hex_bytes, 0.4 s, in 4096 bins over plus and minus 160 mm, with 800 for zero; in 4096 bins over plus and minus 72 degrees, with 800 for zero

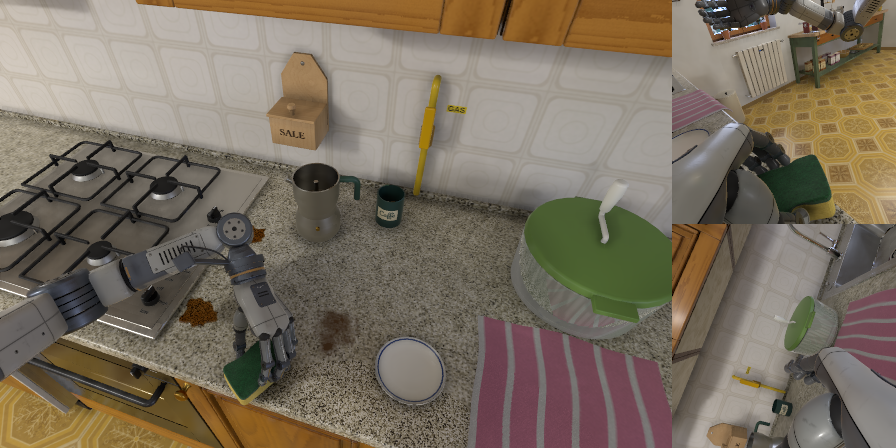R 129 384 61, -34 -17 92, 90 22 37, 96, tips 15 -12 123, 21 106 124, 4 106 125, -13 107 122, -28 104 102. L -141 610 285, -18 87 -46, -73 20 65, 50, tips 17 -16 124, 21 -80 126, 4 -82 125, -13 -80 122, -27 -81 109. Camera 649, -1 71 71, 100 1 0

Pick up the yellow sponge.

8008008008008008000008008008008008008008008008008008008008008008008588AC6D289C7B76CEB188047E47FD7FF82B8017FF82B8048018318037FE81F7FF
